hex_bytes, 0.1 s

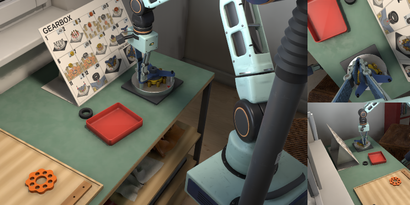R -13 813 1149, 0 100 0, -64 0 77, 8. Base. Camera 903, 2 63 77, 100 -4 0

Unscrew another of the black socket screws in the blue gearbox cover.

8097FD80080E7EF544FFE800800800
